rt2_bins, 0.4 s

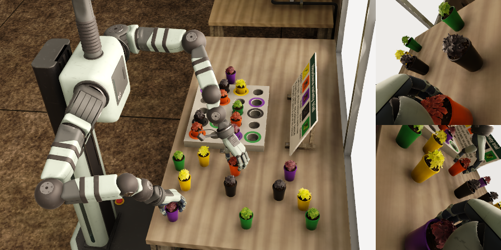R 349 -325 49, 0 0 -100, 71 70 0, 40, tips 13 14 104, 18 66 105, 3 66 105, -11 63 102. L 541 -93 49, 0 0 -100, -79 61 0, 41, tips 12 -12 104, 18 -66 106, 3 -65 106, -11 -63 102. Base. Camera 692 -1399 1370, -18 74 -65, 98 17 -8

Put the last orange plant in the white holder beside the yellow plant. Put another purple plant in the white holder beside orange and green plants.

0 132 140 169 128 128 130 180 127 127 128 128 127 128 128 125 128 128 127 128 131 136 161 128 128 128 180 129 123 127 128 131 127 128 131 127 128 129 128 128 128 128
